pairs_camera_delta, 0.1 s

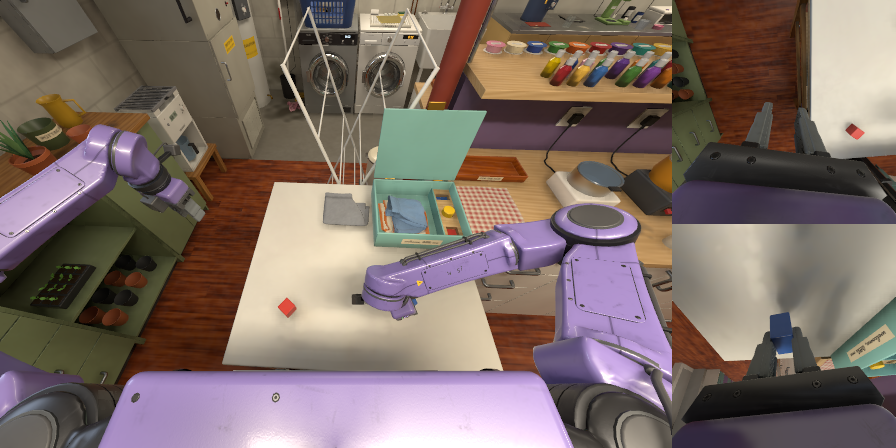R 187 207 597, 45 41 79, -23 -80 55, 25. L -374 -29 580, 4 46 89, 95 26 -17, 33. Base. Head 0 55. Camera 687, 0 -57 -82

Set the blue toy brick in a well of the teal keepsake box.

R: position x=+7 y=-37 z=+7 rotation rx=+0.5 ry=+0.6 rz=+0.8 grip=-25 | L: position x=+0 y=+0 z=+0 | base forward=+0 left=+0 turn_left=+0.0 | head pan=+0.1 tilt=+0.0
